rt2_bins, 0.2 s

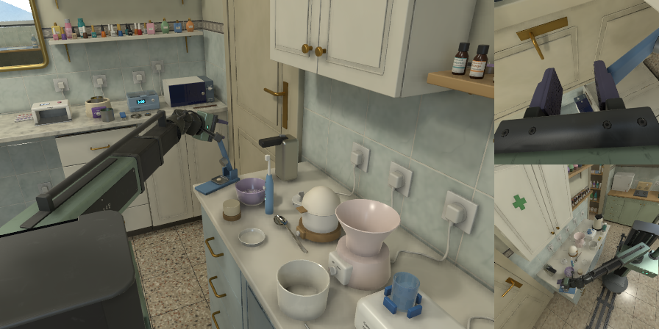R 635 -511 217, 34 -86 -37, -14 35 -93, 42. Base. Camera -561 -117 652, 84 -35 -42, -39 -92 -3

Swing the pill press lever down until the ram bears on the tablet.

0 125 138 122 135 130 128 132 128 128 128
